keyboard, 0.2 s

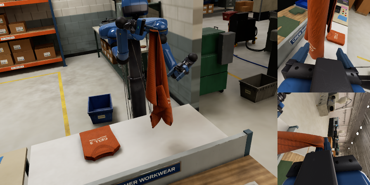R 81 309 1482, 96 26 -14, 26 -97 -4, 7. L 206 696 1613, -75 47 -47, -54 -1 84, 94. Base. Camera 2022, -4 45 89, 100 8 0

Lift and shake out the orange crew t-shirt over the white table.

R> x7 L> a14 s5 x11
